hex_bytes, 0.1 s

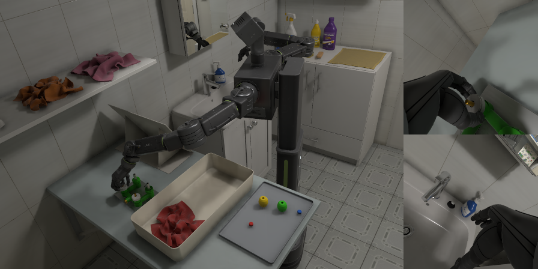R 186 831 2046, 0 100 0, -67 0 74, 81, tips 13 -10 103, 18 89 104, 3 90 105, -11 90 102, -24 88 86. L -470 977 1110, 1 100 0, 89 -1 46, 30, tips 13 -18 104, 20 -60 105, 5 -61 105, -8 -34 53, -17 -33 47. Base. Camera 1038, -6 55 83, 99 11 0

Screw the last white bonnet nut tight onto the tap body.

8047FE7FE8008008000008008008008008008008008008008008008008008008008078038077F2801A18D0E800800800800800800800800800800800800800800800800800800
